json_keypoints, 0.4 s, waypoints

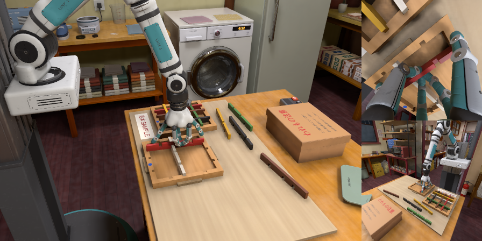R 504 -108 55, 4 -1 -100, -2 -100 0, 5, tips 0 -12 145, 91 -30 145, 6 8 146, -6 8 145, -98 -32 141. Base. Camera 277 -1018 710, 21 83 -51, 97 -25 -1
{"arm": {"points": [499.4, -107.7, 174.6, 504.1, -95.6, 54.6, 503.6, -121.1, 54.7], "thumb": [0.0, -12.3, 145.4], "index": [91.5, -30.1, 144.6], "middle": [6.2, 7.7, 145.9], "ring": [-5.9, 8.1, 145.5], "little": [-98.4, -32.1, 141.1]}, "base": [0.0, 0.0, 0.000]}

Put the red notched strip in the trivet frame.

{"arm": {"points": [499.0, -107.7, 170.6, 503.8, -92.8, 50.7, 503.2, -123.8, 50.8], "thumb": [0.0, 13.2, 127.4], "index": [91.4, -30.2, 144.6], "middle": [-4.9, -15.1, 127.9], "ring": [5.0, -10.6, 130.7], "little": [-100.5, -32.5, 139.9]}, "base": [-0.3, -0.1, 0.000]}
